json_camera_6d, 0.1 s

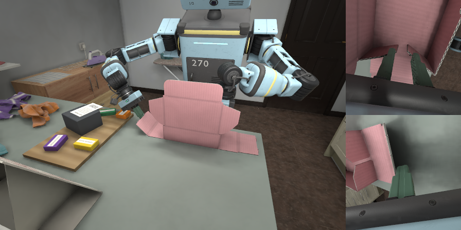R -142 16 828, 53 83 19, -80 41 44, 0. L 177 35 716, -10 86 49, 30 -45 84, 30. Base. Camera 1305, -1 -87 -49
{"right": {"position": [-0.142, 0.016, 0.828], "rotation": [-0.290, 0.380, -0.878, -0.800, 0.407, 0.440], "gripper": 0.000}, "left": {"position": [0.177, 0.035, 0.716], "rotation": [-0.949, -0.230, 0.216, 0.301, -0.449, 0.842], "gripper": 0.030}, "base": [0.000, 0.000, 0.000]}

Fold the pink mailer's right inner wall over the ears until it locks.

{"right": {"position": [-0.118, -0.001, 0.809], "rotation": [-0.287, 0.380, -0.879, -0.767, 0.459, 0.449], "gripper": 0.000}, "left": {"position": [0.179, 0.051, 0.723], "rotation": [-0.951, -0.221, 0.217, 0.297, -0.448, 0.843], "gripper": 0.030}, "base": [0.000, 0.000, 0.000]}
